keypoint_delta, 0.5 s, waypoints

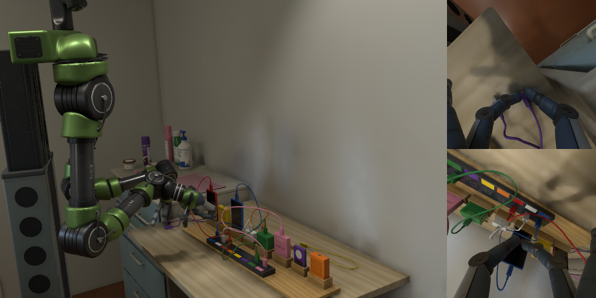R -76 609 1574, 54 76 35, -81 36 46, 49, tips 0 -11 146, 12 103 128, -12 7 147. L -285 730 1879, -22 97 -7, 22 12 97, 51, tips 0 14 144, 12 -103 128, -12 -5 144. Base. Camera 748, -1 23 97, 100 5 0

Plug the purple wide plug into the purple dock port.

R500500500503498498496502502t500500500i500500500m500500500 L500501500497498488503501514t500496500i500500500m500515490 B500500500
